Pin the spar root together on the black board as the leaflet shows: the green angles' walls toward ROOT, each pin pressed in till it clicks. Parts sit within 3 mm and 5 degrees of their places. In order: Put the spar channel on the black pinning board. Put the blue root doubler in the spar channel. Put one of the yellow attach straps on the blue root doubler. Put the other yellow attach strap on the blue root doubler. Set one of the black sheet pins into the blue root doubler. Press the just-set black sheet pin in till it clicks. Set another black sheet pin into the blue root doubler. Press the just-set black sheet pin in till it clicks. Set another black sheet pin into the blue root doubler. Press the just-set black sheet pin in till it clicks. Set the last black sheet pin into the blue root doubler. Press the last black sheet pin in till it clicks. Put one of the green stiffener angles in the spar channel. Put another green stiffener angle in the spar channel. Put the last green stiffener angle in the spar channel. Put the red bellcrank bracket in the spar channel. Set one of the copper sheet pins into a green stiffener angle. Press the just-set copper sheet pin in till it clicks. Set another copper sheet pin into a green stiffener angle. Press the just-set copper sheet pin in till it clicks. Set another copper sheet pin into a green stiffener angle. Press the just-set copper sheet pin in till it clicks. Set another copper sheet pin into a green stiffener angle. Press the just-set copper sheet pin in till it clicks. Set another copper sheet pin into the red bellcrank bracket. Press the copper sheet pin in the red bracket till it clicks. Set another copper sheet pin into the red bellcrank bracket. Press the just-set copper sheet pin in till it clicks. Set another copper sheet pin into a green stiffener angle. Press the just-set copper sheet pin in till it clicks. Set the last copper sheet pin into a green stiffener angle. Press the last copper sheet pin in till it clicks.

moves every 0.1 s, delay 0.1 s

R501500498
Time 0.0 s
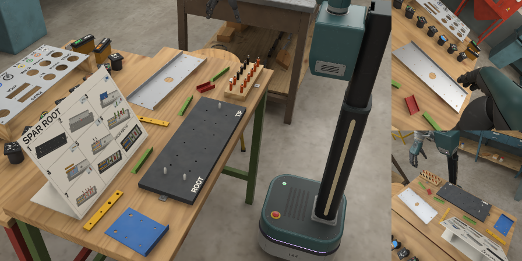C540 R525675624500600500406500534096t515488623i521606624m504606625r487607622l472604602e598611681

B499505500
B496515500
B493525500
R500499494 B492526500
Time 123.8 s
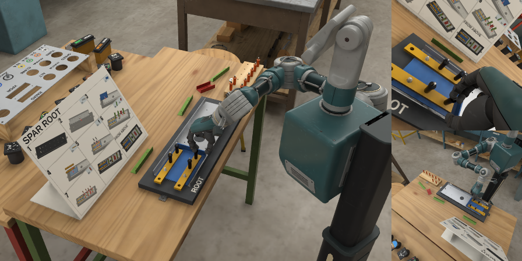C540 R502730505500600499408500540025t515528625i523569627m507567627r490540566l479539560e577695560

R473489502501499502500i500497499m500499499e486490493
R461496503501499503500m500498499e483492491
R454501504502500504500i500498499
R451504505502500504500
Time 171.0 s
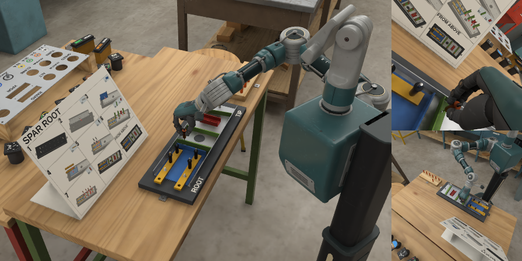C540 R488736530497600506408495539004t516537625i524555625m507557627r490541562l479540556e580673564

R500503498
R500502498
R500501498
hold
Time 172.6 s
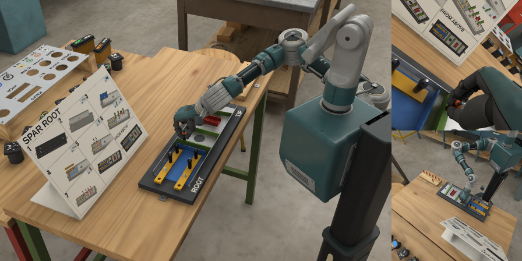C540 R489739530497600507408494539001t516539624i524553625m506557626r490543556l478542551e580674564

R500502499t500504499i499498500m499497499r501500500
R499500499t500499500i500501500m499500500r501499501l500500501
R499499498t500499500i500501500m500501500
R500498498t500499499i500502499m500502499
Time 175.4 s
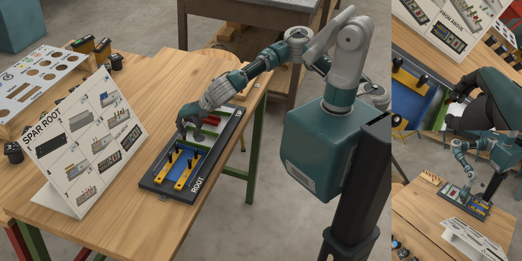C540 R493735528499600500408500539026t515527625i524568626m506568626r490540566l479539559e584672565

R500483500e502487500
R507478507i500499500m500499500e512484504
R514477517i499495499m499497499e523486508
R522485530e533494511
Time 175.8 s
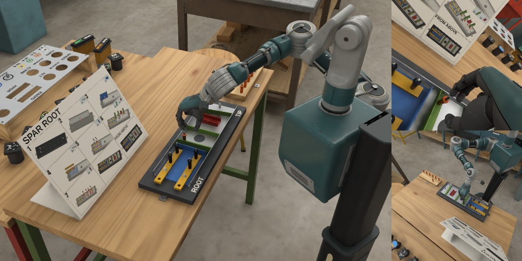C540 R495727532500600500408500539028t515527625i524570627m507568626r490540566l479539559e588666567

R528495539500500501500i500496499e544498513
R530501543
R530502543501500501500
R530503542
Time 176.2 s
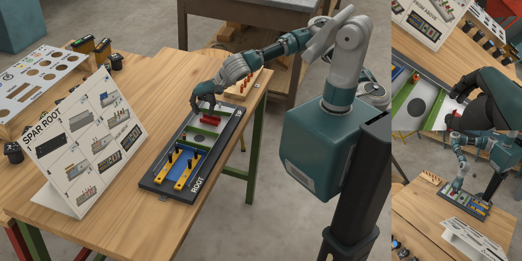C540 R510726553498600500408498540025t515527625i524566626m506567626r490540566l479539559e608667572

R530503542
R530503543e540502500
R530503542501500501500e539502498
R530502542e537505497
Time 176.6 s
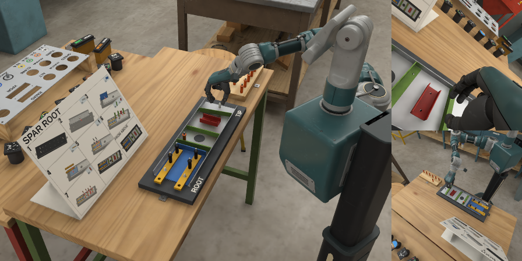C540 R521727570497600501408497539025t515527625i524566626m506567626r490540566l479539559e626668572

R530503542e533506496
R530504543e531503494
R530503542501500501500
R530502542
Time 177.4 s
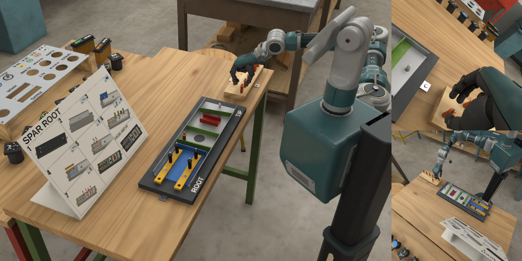C540 R544733603495600502408495540025t515527625i524566626m506567626r490540566l479539559e646674568

R501519501
R499511498501500501500
hold
hold
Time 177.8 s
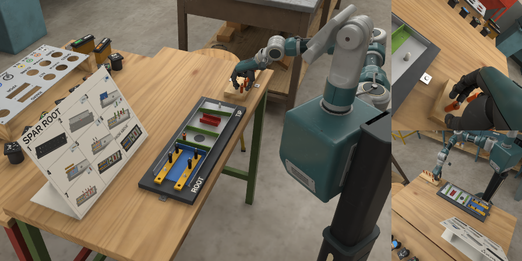C540 R544739604495600502408494540025t515527625i524566626m506567626r490540566l479539559e646675568

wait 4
R499499498
hold
hold
R500499498
hold
Rt500505500i500494500m500494500
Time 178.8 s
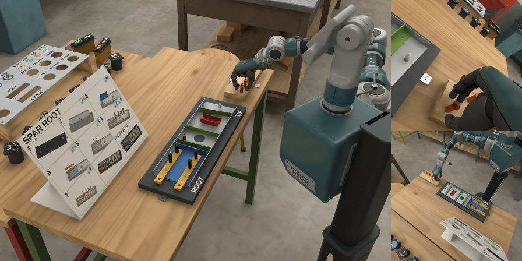C540 R544738604495600502408494540025t515527625i524566626m506567626r490540566l479539559e646675568

hold
R499499498t500505500i500493500m500494500
Rt500505500i500493500m500494500
Rt500505500i500493500m500494500
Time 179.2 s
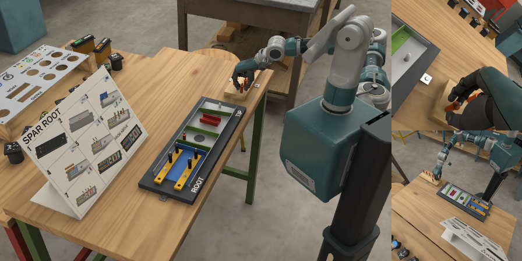C540 R544738604495600502408494540012t515532625i524558626m506560626r490540566l479539559e646675568

R500500498t500505500i500493500m500494500
Rt500505499i499494499m500494499
Rt500504499i499497499m500498499
R500491498t500505498m500498498r500500498l500500498
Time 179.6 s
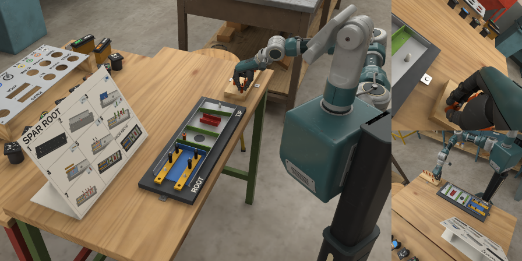C540 R544738604494600503408494540004t515535625i524553626m506555626r490540566l479539559e646675568

R500474498r500500497
R496461492500501500500l500500497
R491457482r500500497
R486467469e497485500
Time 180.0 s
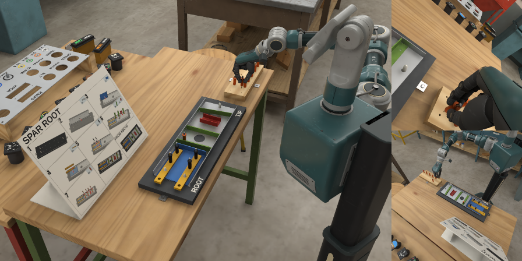C540 R543725600494600502409494540004t515535624i524553626m506556625r490540563l479539556e647671568

R481483458e491488502
R478498452r500501499l500501499e485495504
R477505451e482498505
R477507451e479500506
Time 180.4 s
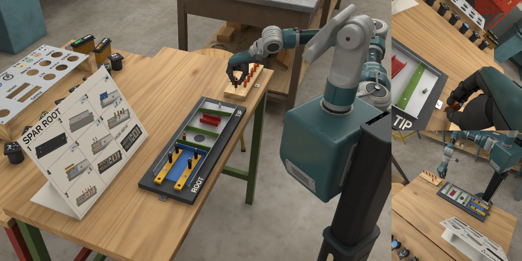C540 R534722581495600502409494540004t515535624i524553626m506556625r490541561l479540555e641667569

R477507450e476499506
R477507450e473500506
R478507450e468501505
R478507450e464502504
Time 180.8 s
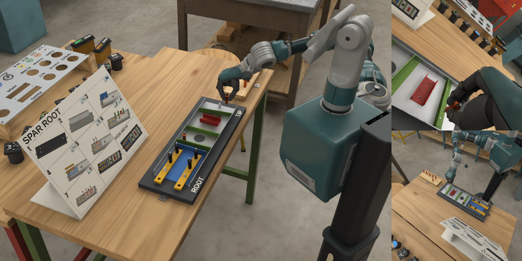C540 R524725560495600502409495540004t515535624i524553626m506556625r490541561l478540555e628667572

R478507450e462502503
R477506451e458504501
R477507451e454504498
R478507452e453506495
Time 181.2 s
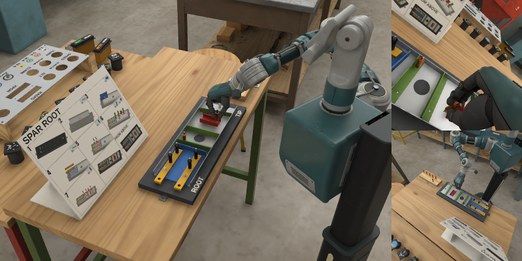C540 R514728539495600502409495540004t515535624i524553626m506556625r490541561l478540555e609668572

R480508454499499500500e457506493
R484510462
R489514474
R494512486
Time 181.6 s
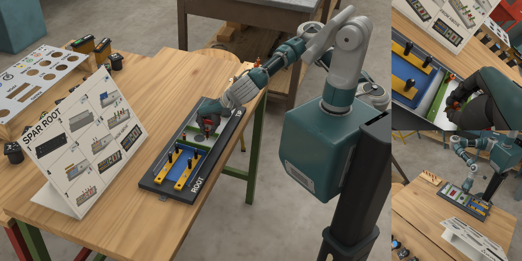C540 R507733523496600501408495540004t515535624i524553626m506556625r490541561l478540555e593672569

R498506494
hold
hold
hold
R499501500
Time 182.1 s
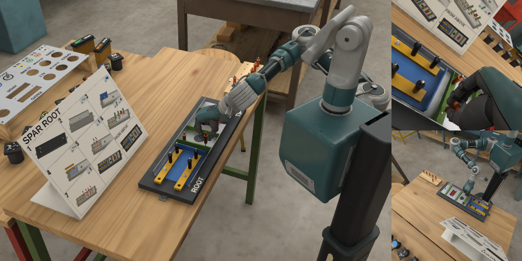C540 R507735522495600501408495539004t515535624i524553626m506556625r490541561l478540555e591673568

R499503500501500499500
R500503500
R500503499
R500503499
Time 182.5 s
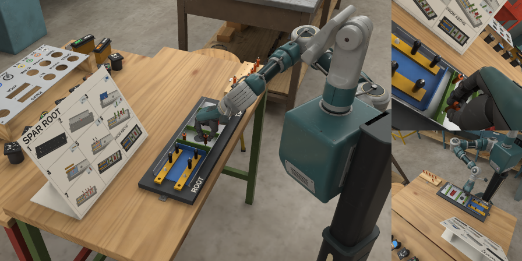C540 R507736523496600502408496539004t515535624i524553626m506556625r490541561l478540555e591673568

R500503498
R499502497
R499502496
hold
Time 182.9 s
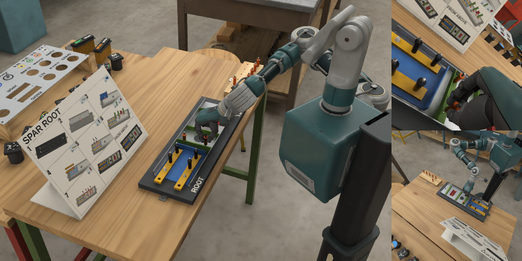C540 R507737522496600502408496539004t515535624i524553626m506556625r490541561l478540555e590674568

R500501498
hold
hold
hold
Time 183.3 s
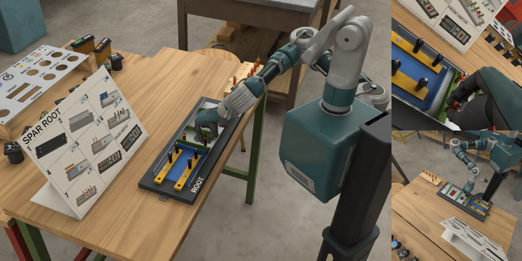C540 R507737522496600502408496539004t515535624i524553626m506556625r490541561l478540555e590675568

hold
hold
R500501499
hold
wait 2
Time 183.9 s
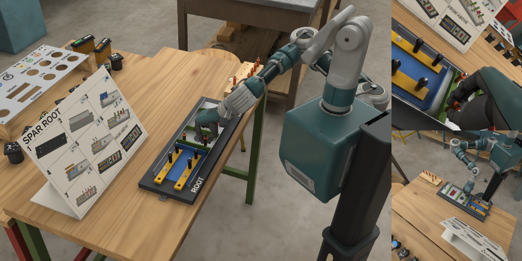C540 R507738522496600502408496539004t515536624i524553626m506556625r490541561l478540555e590675568

R500501499t501508497i499497498m500496498r500501499
R500502499t501512497i499495498m500494498r500501498l500501498
R500504498r500500497
R501505498t501512496i499495498m499494497r500501497l500501498
R501507498t501513495i498494497m499493496l500501498
R501508499t501515494i498493497m499492496r499501498
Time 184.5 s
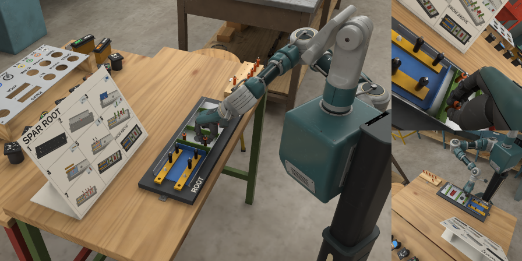C540 R507738522496600502408495539002t515537624i524552625m506556625r490542558l478541553e591676568

hold
Rl500500499
R500503498r500501499
hold
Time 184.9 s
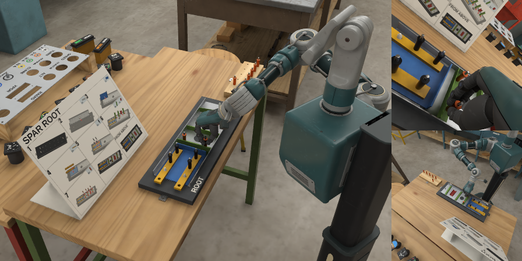C540 R507739522496600502408496539000t516538623i524552625m505556625r490542556l478542551e591676568

Rt501510496i498495498m500493497
R500502499t500503499i499498499m500498499r500499500
R499500499t500499500i500501500m500501500
Rt500499500
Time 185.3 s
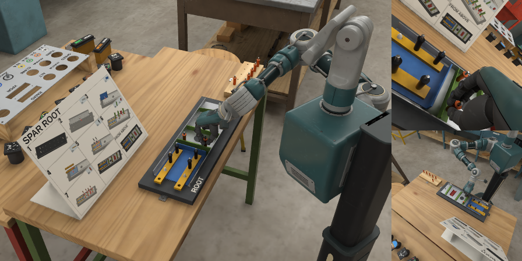C540 R507739522496600502408496539002t515537623i524552625m505556625r490543556l478542551e590676568

R500498498t500499500i500502500m500502500
R500490498t500498500i500503500m500503500e499491499
R500482499500500499500t500494500i500508500m500506500r500500502l500500501e501484500
R502480498499500498500t500490501i501513500m501509500r500500504l500500503
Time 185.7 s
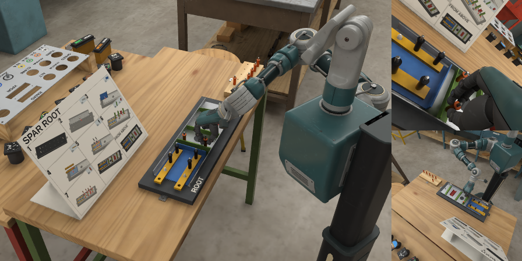C540 R507736522497600502408496540009t515534624i524556625m505560625r490542556l478542551e590672568

R506482496498500496500i500511500m501507500r500499503l500499504
R509488495t500497500i500506500m501503500r500498506l501498506
R511497494i499501500r500499505l501498503
R508503495t500501500
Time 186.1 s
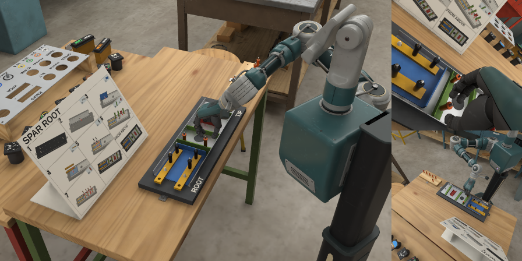C540 R510731521500600500408500539025t515527624i524567625m506567625r490540562l478540556e592669568

R502506497r500500502l500500502
R499508498r500500502
R499508499
R501508499l501500501
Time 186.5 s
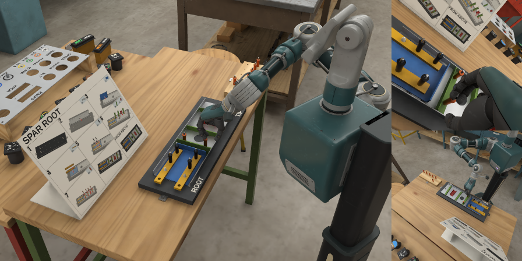C540 R511733520500600500408500539024t515527624i524567625m506566625r490540565l478540559e592671568

R501508499
R501508499l501499501
R501511500i500500501
R502513500m501502501
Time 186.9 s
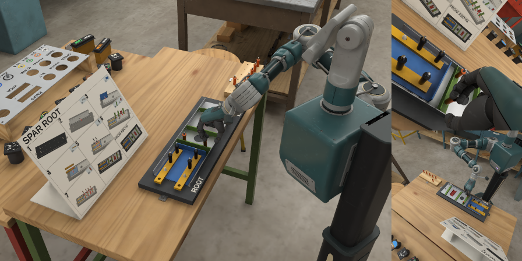C540 R511735520499600500408499539022t515527624i524564624m506564624r490541566l479539560e592673569

R502514500i500502502
R501512500i500504502m500503502
Ri501506502m500504502
Ri501508502m500505502
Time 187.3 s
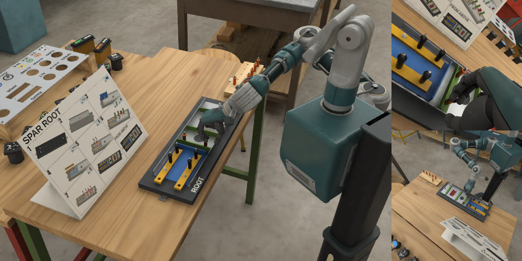C540 R511736520498600500408498539020t515527624i523561624m506564624r490540566l479539560e593674569

hold
R501509499i501509503m500506503
R501504498i501510503e499497500
R500497498m500506503e497492498
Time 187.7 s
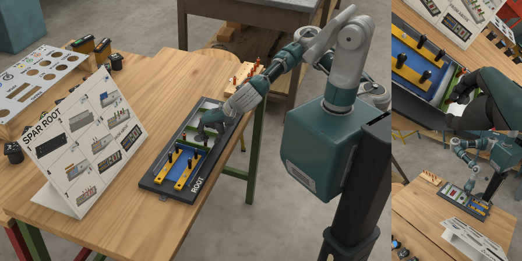C540 R511736520498600500408498539022t515527624i523563625m506565625r490540566l479539560e592673569

R499490498i502510502
R499484500i501506501
R503478509i500499499m500500499
R507476521i499495498m500497498
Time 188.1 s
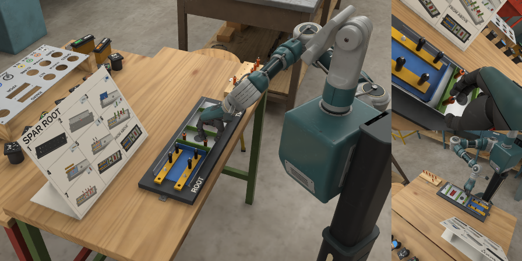C540 R511731521500600500408500539029t515527624i525573627m506571627r490540566l479539560e594669569

R511483535i499494498m500496498
R513493546500500501500e545496508
R514499551i500498500
R514500551
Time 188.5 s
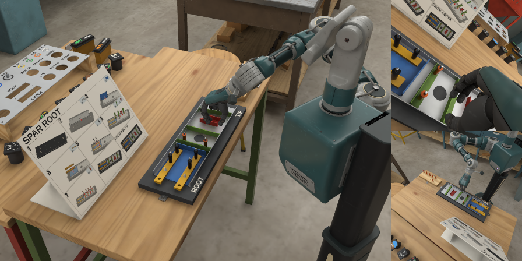C540 R516725538499600500408499540024t515527624i524567625m506567625r490540566l479539560e612666572

R514501550501500501500
R514501550
R515501550e530502498
R514501550e525500497
